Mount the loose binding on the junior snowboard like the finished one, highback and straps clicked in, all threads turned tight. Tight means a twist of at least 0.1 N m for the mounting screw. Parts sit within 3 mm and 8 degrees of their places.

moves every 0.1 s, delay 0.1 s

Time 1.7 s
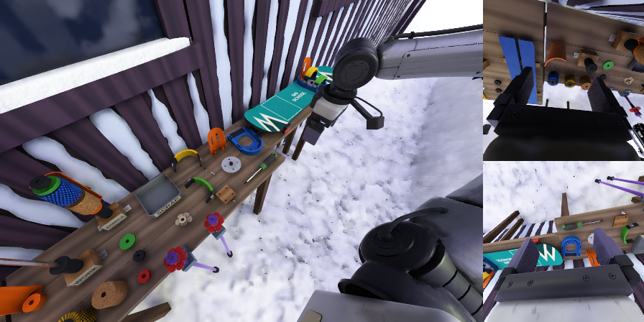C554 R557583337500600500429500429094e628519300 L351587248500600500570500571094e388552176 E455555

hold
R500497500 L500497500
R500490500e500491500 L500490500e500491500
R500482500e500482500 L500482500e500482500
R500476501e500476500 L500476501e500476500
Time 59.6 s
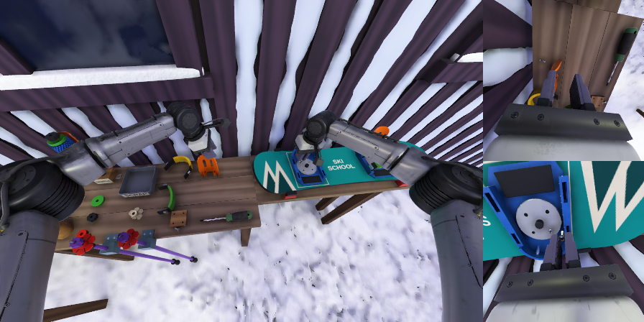C555 R563638353491600498402491482010e613579288 L473621346530595503507501400027e406569283 E494555

R534516513502499494500 L482534513498502522500
R517515506 L490532506499501514500e521508508
R503511501500500498500e497500502 L496523502500500506500e511506502
Re497498502
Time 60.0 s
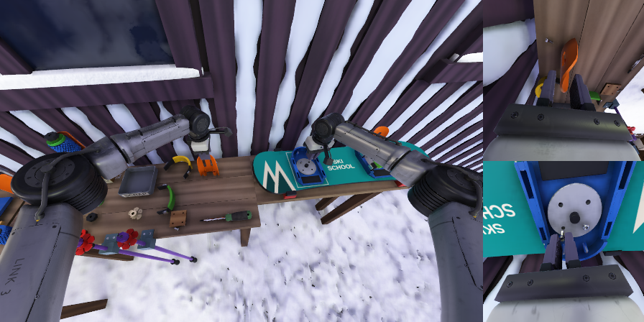C555 R579645359499600500402499481010e614581287 L465633352500600500505500400027e417570287 E494555

R498500501
hold
L500501500
hold
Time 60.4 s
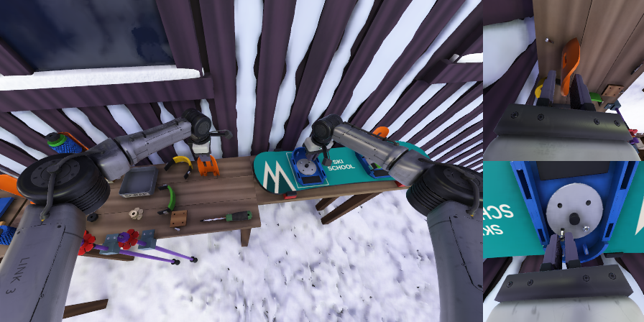C555 R578646359500600500402500481010e613581288 L465635352500600500505500400027e418571287 E494555

hold
hold
hold
R500502500500500501500 L500505500
R500503499 L500511500
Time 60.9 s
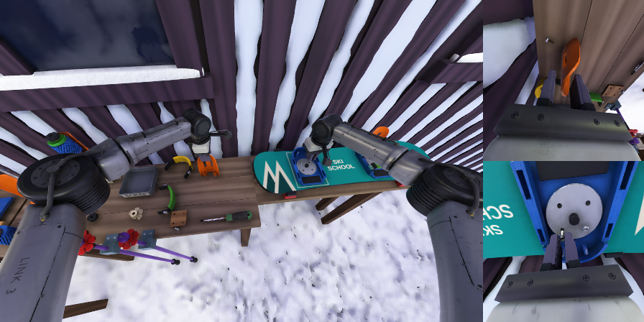C555 R578646359500600500402500481010e613581288 L465635352500600500505500400027e418571287 E494555

R500505499500500501500 L500517500
R500505499 L500520500
R500505500 L500519500
R500503500 L500514500
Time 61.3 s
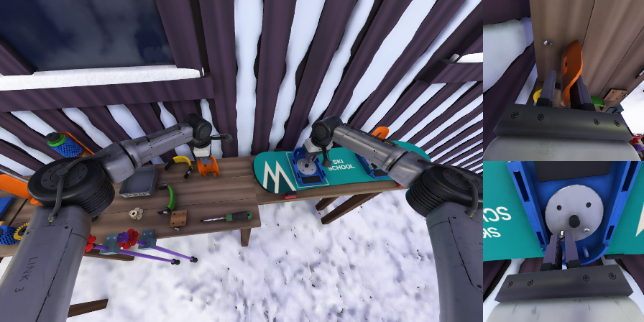C555 R578648359499600500402499481010e613582287 L465641352500600500505500400027e419575288 E494555

R500502500 L500510500
L500507500
L500504500
hold
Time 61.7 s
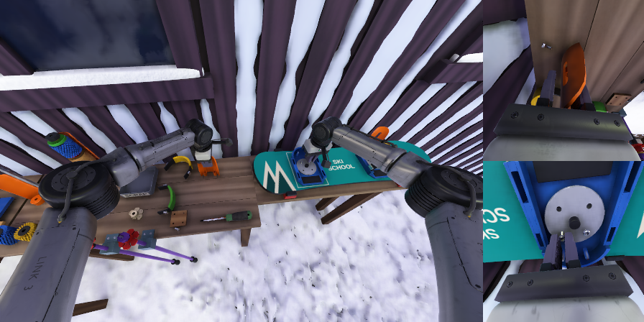C555 R578649359499600500402499481010e613583287 L465646352500600500505500400027e420578288 E494555

hold
hold
L500499500499500500473
hold
L500500500500500500500
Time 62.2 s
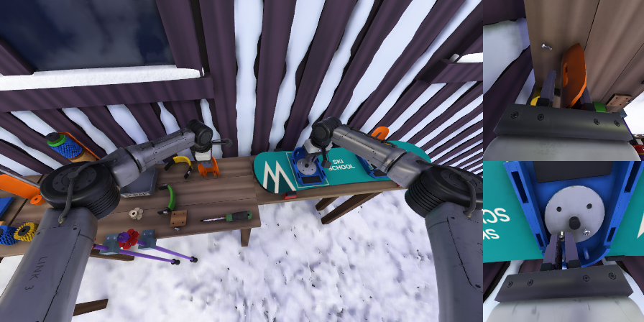C555 R578649359499600500402499481010e613583287 L465646352500600500505500400027e420578288 E494555

hold
hold
hold
hold
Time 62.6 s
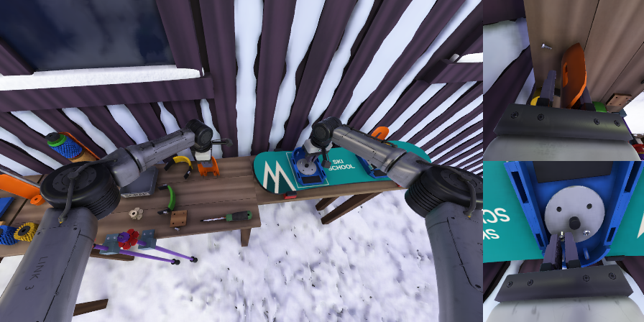C555 R578649359499600500402499481010e613583287 L465646352500600500505500400027e420578288 E494555

hold
hold
hold
R500501500
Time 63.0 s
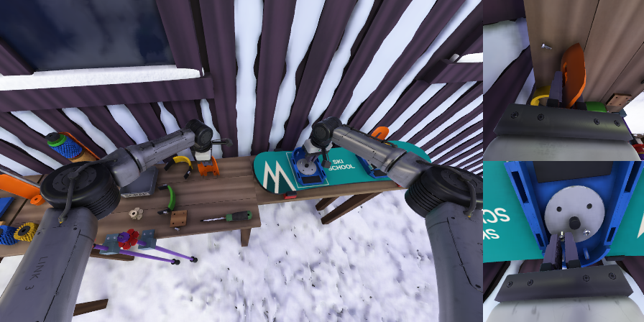C555 R578649359499600500402499481010e613583287 L465646352500600500505500400009e420578288 E494555

R499504500
R499505500
R500505500
R500503501500498500500
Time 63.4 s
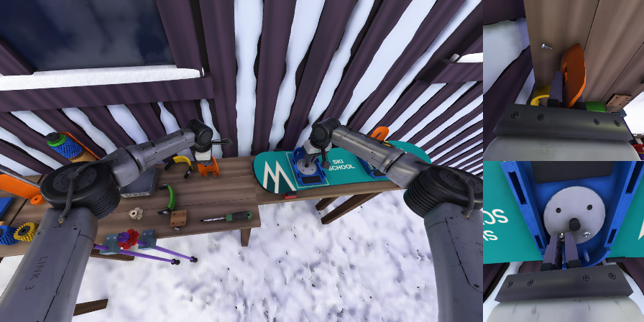C555 R578650359499600500402499481010e613584287 L465646352500600500505500400008e420578288 E494555

R500502502500493500500
R498502501500489500500
R497503500500488500500
R497503499501488500500
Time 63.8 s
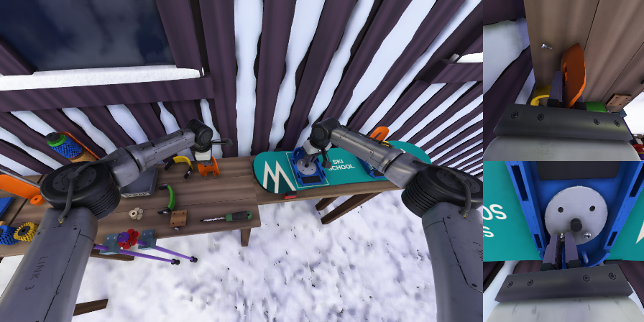C555 R578650359499600499404499473010e612584288 L465646352500600500505500400008e420578288 E494555

R497503497501488501500
R499503496500487501500
R500503496500487500500
R501503497500488500500
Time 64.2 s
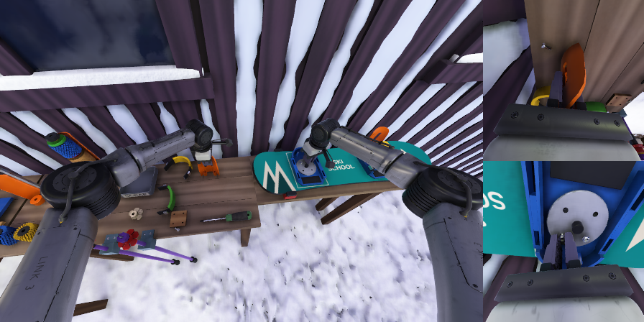C554 R577650359499600500410499456010e612584287 L465646352500600500505500400008e420578287 E494555

R502503499500488500500
R501503500499488500500
R500503501500487499500
R499501502500498500500
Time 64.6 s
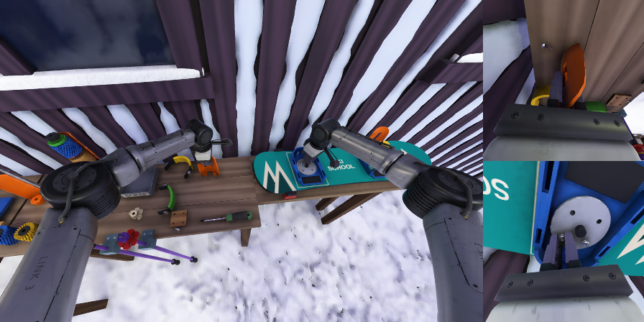C555 R577651358499600499419498441010e613584287 L465646352500600500505500400008e420578288 E494555

R500501501500516500500e499498501
R501501501500531500500
R502501501500536500500
R501500501500529500500
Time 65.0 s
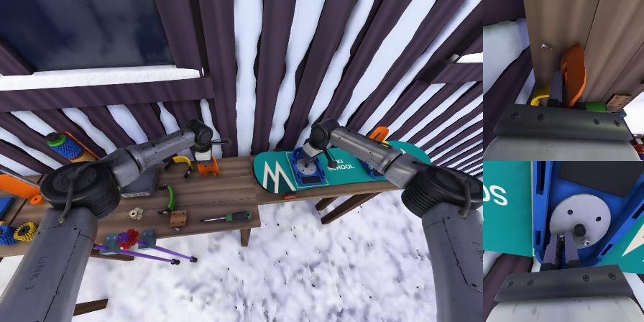C555 R577651358499600499413499450010e612584288 L465646352500600500505500400008e420578288 E494555

R500497500500515500500
R499496500
hold
hold
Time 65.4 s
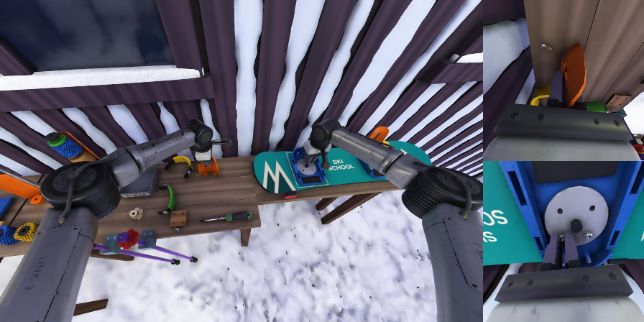C555 R578651359499600499402499481010e613585287 L465646352500600500505500400008e420578288 E494555

L500495500
R499496500500500500500 L501490500
L505484499
L512483496
L527489491e511489504
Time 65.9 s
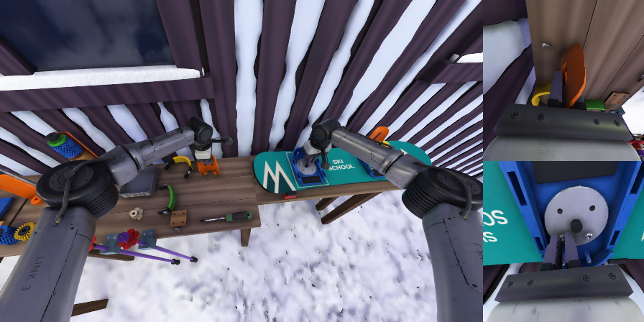C555 R578651359499600500402499481010e613585287 L465642352500600500505500400008e419576288 E494555

L541498487
L550504484
L549507484
L535510489
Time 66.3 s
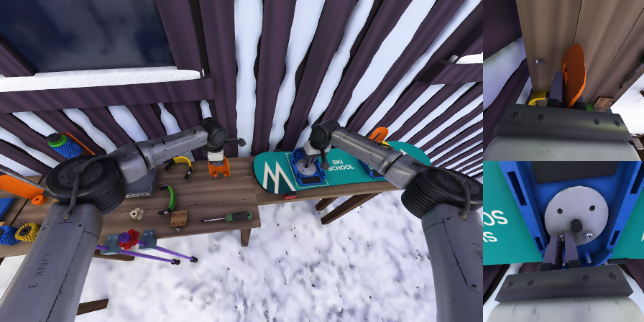C555 R578652359499600500402499481010e612585287 L480641347500600500505500400008e426575289 E494555

L518514494
L505514498
L501509499
L500504500
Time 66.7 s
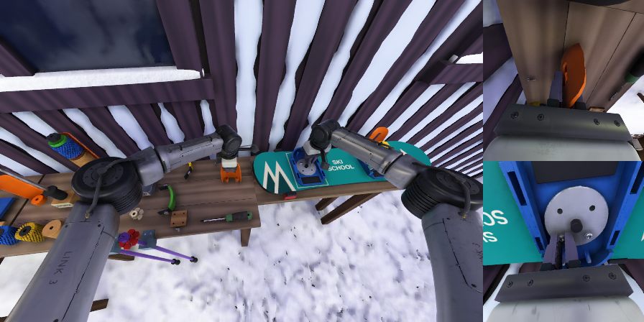C555 R578651359499600500402499481010e613585287 L490646344500600500505500400008e432578290 E494555

hold
hold
L500501500500500500518
hold
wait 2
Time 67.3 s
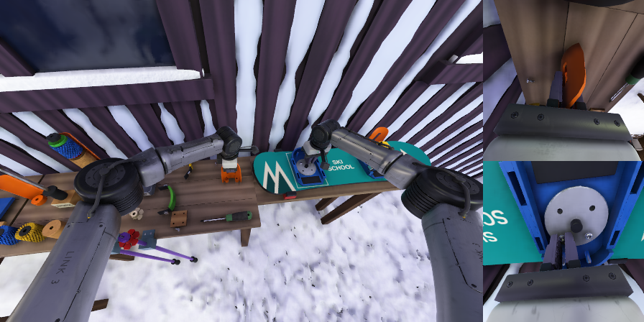C555 R578652359499600500402499481010e613585287 L490647344500600500505500400008e432579290 E494555

hold
hold
L500498501
L500493501
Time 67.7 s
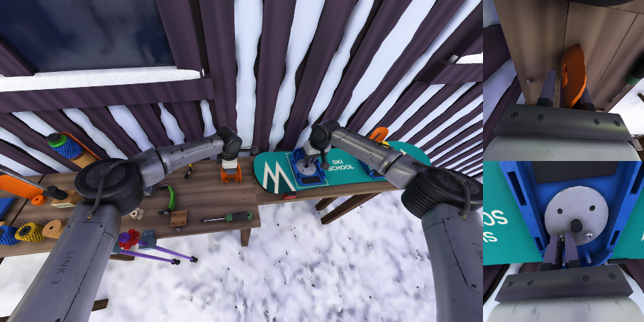C555 R578651359499600500402499481010e613585287 L490647344500600500505500400026e432579290 E494555

L500484500
L499474500e497482502
L499464501e494476500
Re500496502 L499455501500498500500e494473501
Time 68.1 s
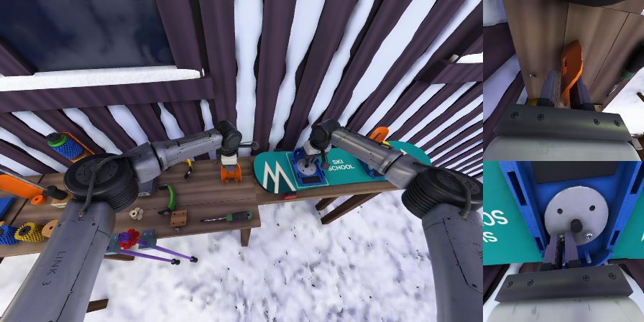C555 R578651359499600500402499481010e613584287 L490638344500600500505500400026e431574290 E494555

L495457503500492500500e494476499
L486467509500481500500e494481499
L478483514499470500500
L472493519500461500500
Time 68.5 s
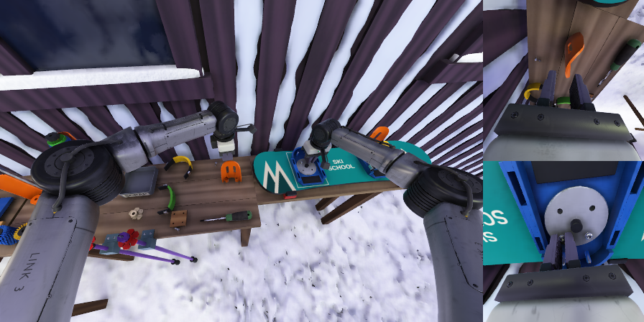C555 R578650359499600500402499481010e613583287 L486623346500600500523500403026e429564290 E494555

L471503519500457500500
L472512518500455500500e496507500
L476523515500455500500e499511501
L481533513500455500500e503516502
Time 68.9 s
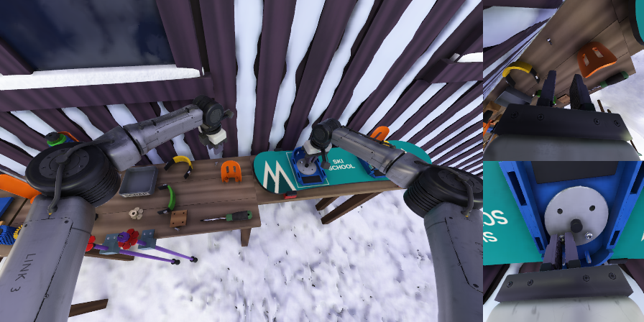C555 R578651359499600500402499481010e613584287 L475625354500600500575500434026e426565290 E494555

L486538509500461500500
L491537506500472500500
L494525504500484501500
L498513502500493501500
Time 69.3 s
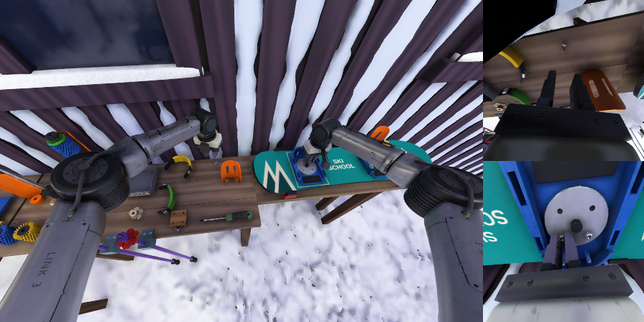C555 R578650359499600500402499481010e613583287 L470638357500600500597500475026e428572290 E494555

hold
hold
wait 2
L500505500500499499489
L500512499500498499500
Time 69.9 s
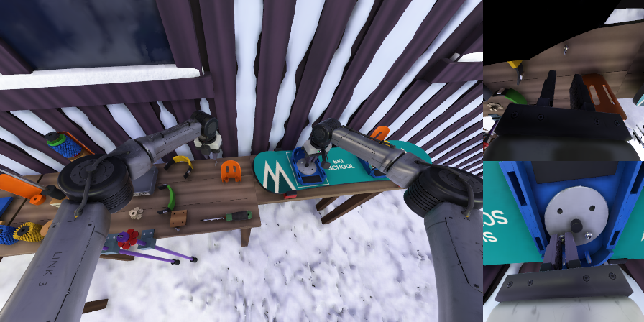C555 R578650359499600500402499481010e613583287 L469641358499600500598500481026e429575290 E494555

L501523499500496500500
L502532499501495500500
L502537499501494500500
L500536499500494500500
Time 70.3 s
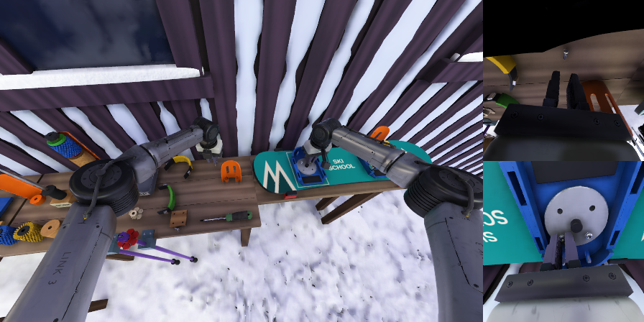C555 R578650359499600500402499481010e613583287 L470649358500600500599500486015e430580290 E494555

L501528499500496500500e511515499
L501519499
L500511501
L500508500
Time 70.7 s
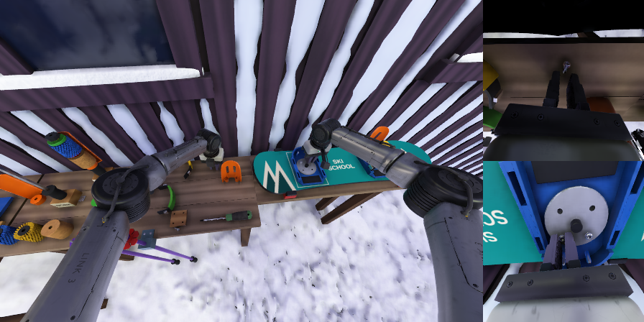C555 R578651359499600500402499481010e613584287 L470662357500600500600500492015e434587289 E494555

L500504500
L500501500
hold
hold
L500500500500500500484
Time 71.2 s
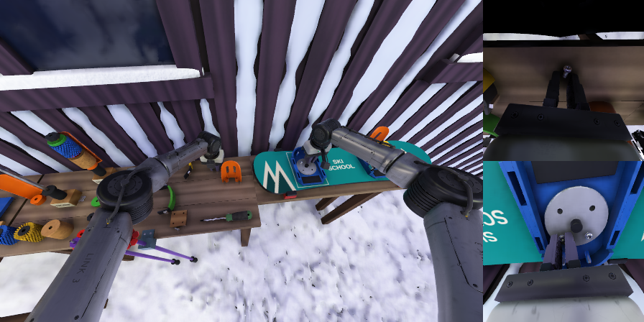C555 R578651359499600500402499481010e613583287 L470664357500600500600500492015e435589289 E494555

hold
hold
hold
hold
hold
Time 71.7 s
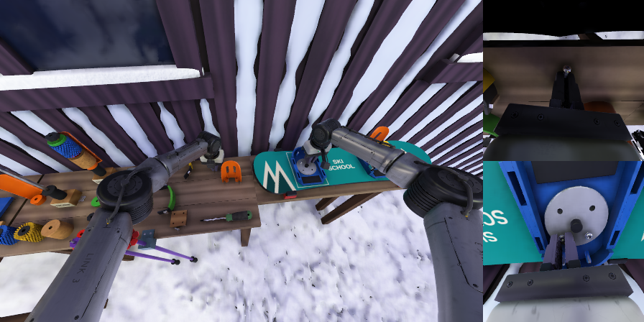C555 R578651359499600500402499481010e613583287 L470664357500600500600500492003e435589289 E494555

hold
hold
R499496500500500501510
R499496500500500501507
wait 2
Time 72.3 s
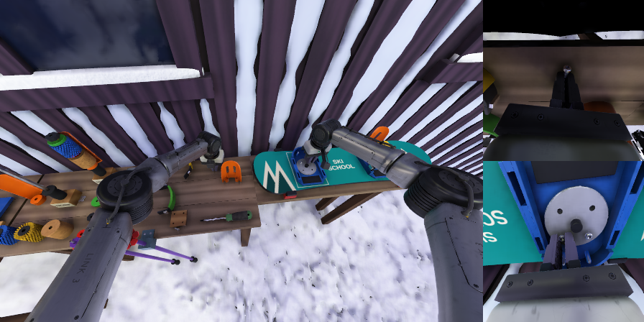C555 R578651359499600500402499481010e613584287 L470664357500600500600500492003e435589289 E494555

hold
R500500500
R500496500 L500498500
R500489500 L500495500
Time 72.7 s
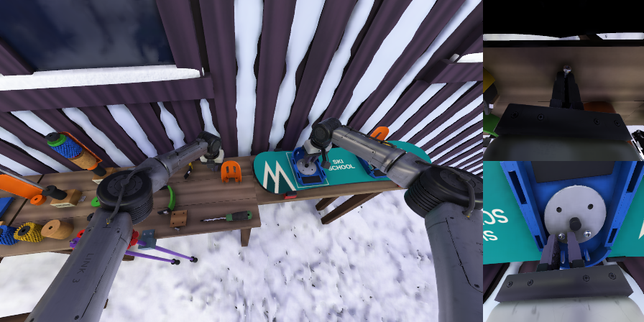C555 R578649359498600500402498481017e613583287 L470664357500600500600500492003e435589289 E494555

R498476503500494500500 L500490500
R495461507501484502500 L500484500500501499500
R492449511502474504500 L501477500501503498500
R491444514503466505500 L501471499502507495500
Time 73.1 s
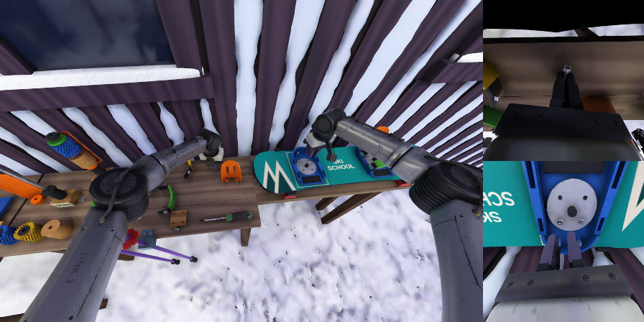C555 R577640360497600500404497471017e613579288 L470660357501600500600499491003e433587289 E494555

R489442516503463505500 L503465497503513492500
R488441516503462505500e486474510 L504460496504518489500e470479496
R485443512503462505500e484474510 L506457494505520487500e469479494
R483449507504461505500e487478507 L507458493506521486500e469484492
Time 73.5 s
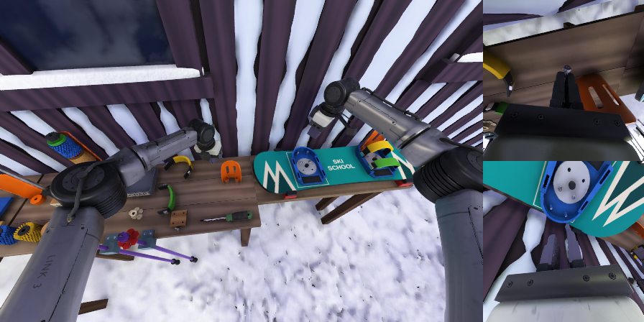C555 R572613367488599501436493424017e610570290 L471644356514599504595488471003e423579288 E494555

R477459499505461505500 L509463489507521486500e471490491
R470469491506461505500 L511470484508521486500e471495489
R463479483507460505500 L514476479509521486500
R457488475508460506500 L516481476511520486500
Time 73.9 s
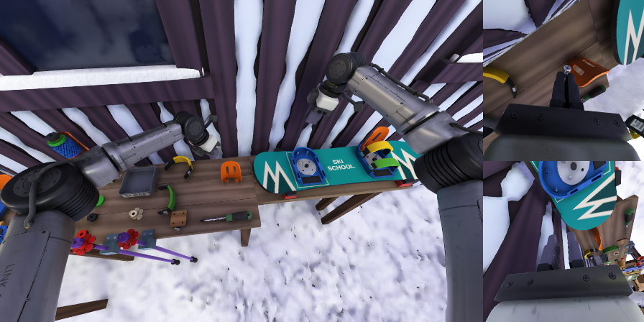C555 R562597366481598500487497401017e606563293 L475630350535593507578476442003e410574285 E494555

R453495469509460506500 L519488472512520487500
R451499464509460506500 L521493467514520487500
R452504462510460506500e502508499 L523496464514520486500e476515484
R455510461510460506500e502509499 L523498463515519485500e478517484
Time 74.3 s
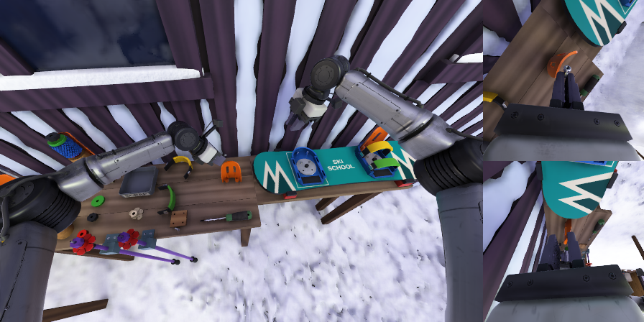C555 R542595353473596499543511410017e607565292 L483625338554583511553476418003e400578279 E494555

R459515460511461506500 L523498462515519486500
R463520458511462507500 L523499462515519486500
R467525456512464507500 L522504465515518487500
R471529455513465507500 L520513470515516488500
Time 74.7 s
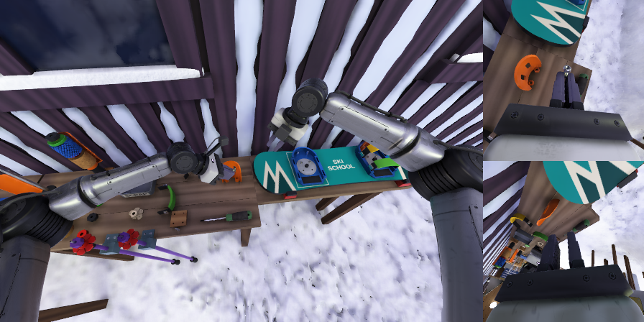C555 R525602336466594498581529450017e608570292 L493624323573568510524488404003e392585273 E494555

R473532455513465507500e504521496 L520518479512511491500
R474534455512466506500 L522520490506506495500
R478531464510473505500 L520516499502502498500
R483527480506484503500 L515511502
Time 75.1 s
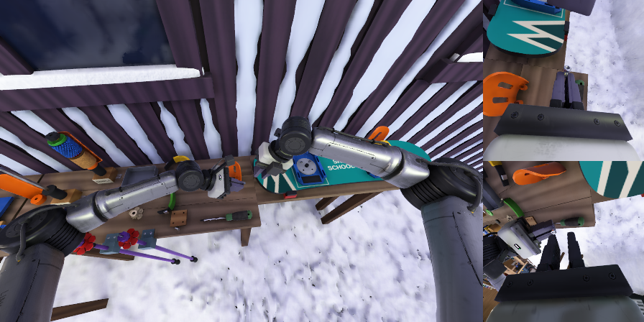C555 R514615317459591496591541500017e609579290 L502631315581558508510500400003e393596271 E494555

R489519492502494501500 L508506502e506500504
hold
R499502500
hold
